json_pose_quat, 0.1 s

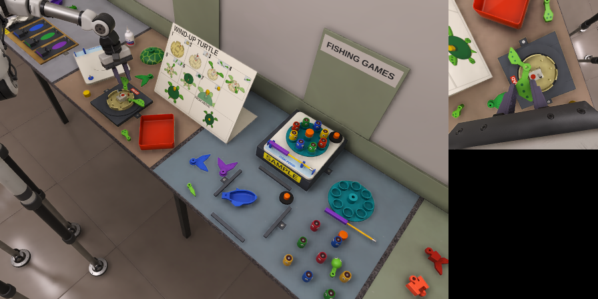R 637 21 109, -2 -22 -98, -99 11 0, 28. Base. Camera 225 -988 1036, 41 42 -81, 73 -68 1
{"arm": {"position": [0.637, 0.021, 0.109], "rotation": [0.083, 0.663, -0.740, 0.075], "gripper": 0.028}, "base": [0.000, 0.000, 0.000]}

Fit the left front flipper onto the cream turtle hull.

{"arm": {"gripper": 0.020}, "base": [0.002, 0.023, 0.000]}
